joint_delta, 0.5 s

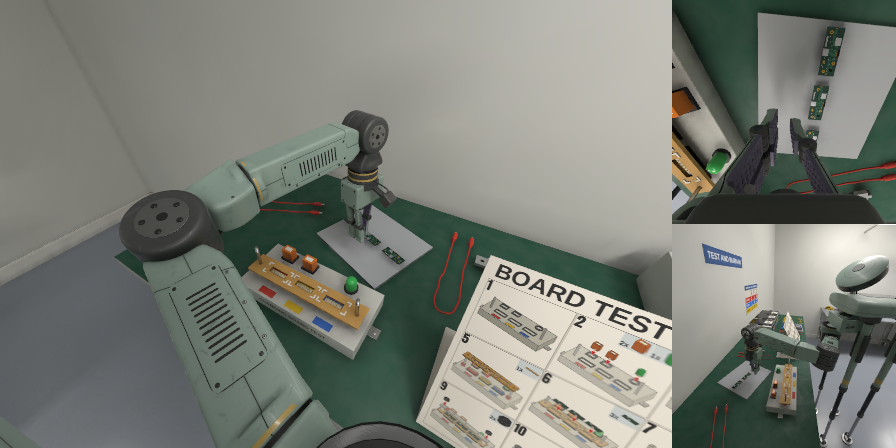R joints -70 102 84 97 74 95 86, 705 166 86, -3 -4 -100, 91 -42 -1, 15. Torso joints 617. Base. Head 23 41. Camera 234 33 534, 69 29 -66, 39 -92 0

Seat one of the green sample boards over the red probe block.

R577484524416525492556500 B500500500
